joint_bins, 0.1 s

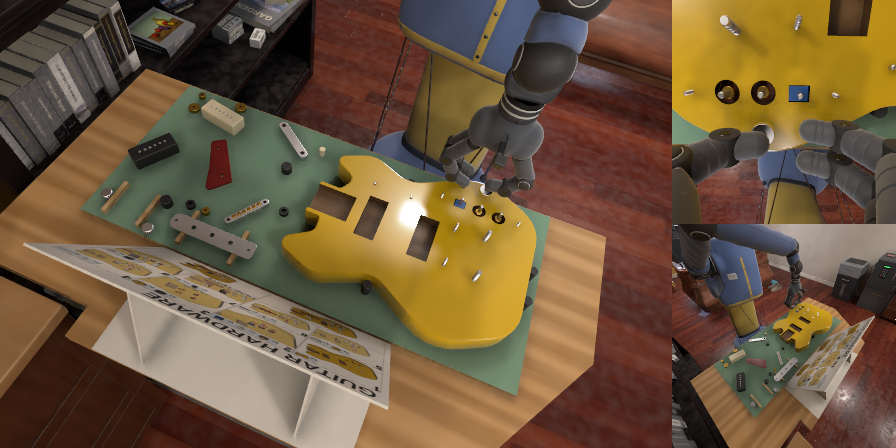R joints 121 0 -106 108 -65 24 -80, 573 216 75, 1 0 -100, 16 -99 0, 24, tips 0 -24 159, 15 22 161, -15 22 160. Torso joints 550. Base. Camera 1154 244 716, -47 -24 -85, -56 82 8

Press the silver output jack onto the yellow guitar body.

128 128 128 128 128 128 128 40 128 128 128 128 128 128 128 128 128 128 128 128 128
